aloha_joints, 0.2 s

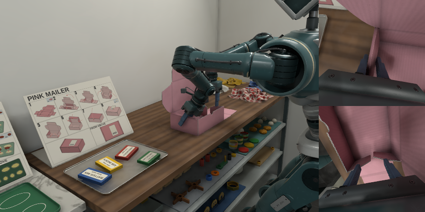R joints 92 28 -108 86 94 -73 -32, 501 -122 866, 0 1 -100, 100 -1 0, 66. L joints 95 18 -125 100 56 -68 92, 510 111 825, 48 21 -85, -1 -97 -24, 23. Torso joints 379. Base. Camera -241 1124 1340, 63 -71 -32, -76 -65 -4
[1.660, 0.316, -2.185, 1.741, 0.979, -1.192, 1.607, 0.21, 1.610, 0.484, -1.887, 1.509, 1.632, -1.270, -0.553, 0.60, 0.379, 0.000, 0.000, 0.000]

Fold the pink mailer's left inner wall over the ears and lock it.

[1.619, 0.280, -2.196, 1.728, 0.899, -1.286, 1.626, 0.35, 1.597, 0.483, -1.899, 1.512, 1.618, -1.256, -0.548, 0.60, 0.376, 0.000, 0.000, 0.000]
